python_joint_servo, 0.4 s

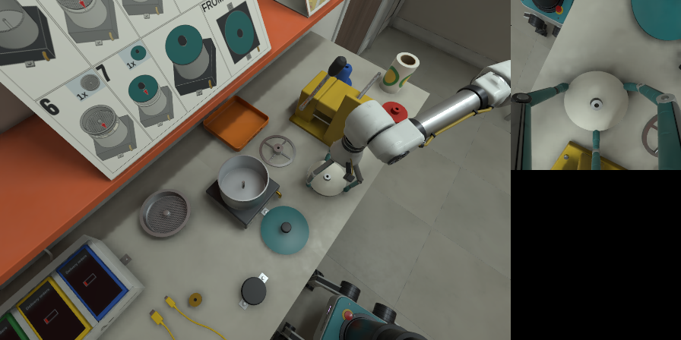R joints 111 70 -124 129 83 -73 64, 458 -322 13, 0 0 -100, 100 -9 0, 123, tips 0 -67 199, 59 34 200, -58 35 200. Torso joints 317. Camera 508 110 725, 20 -40 -89, -84 -53 5
arm.servo_j([1.933, 1.216, -2.160, 2.253, 1.449, -1.274, 1.111])
arm.gripper.move(0.123)
arm.move_thumb(0.000, -0.067, 0.199)
arm.move_index(0.059, 0.034, 0.200)
arm.move_middle(-0.058, 0.035, 0.200)
torso.move(0.317)

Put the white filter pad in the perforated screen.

arm.servo_j([1.932, 1.216, -2.160, 2.254, 1.448, -1.273, 1.113])
arm.gripper.move(0.129)
arm.move_thumb(0.000, -0.070, 0.199)
arm.move_index(0.062, 0.036, 0.200)
arm.move_middle(-0.061, 0.036, 0.200)
